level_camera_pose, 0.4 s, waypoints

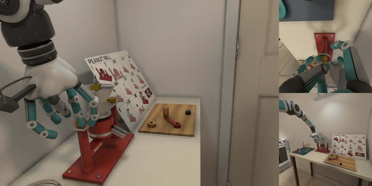R -165 170 400, 10 96 25, -33 -20 92, 49, tips 0 26 130, 35 -11 147, 27 38 147, -25 -4 150, -45 -14 147. Base. Camera 320, -2 27 96, 100 6 0
R459543350510596525467480592049t500500500i500500500m500500500r500500500l500500500 B500500500

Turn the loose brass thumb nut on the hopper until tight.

R463542355509596525465479591045t500501499m501501501r513525506 B501500500
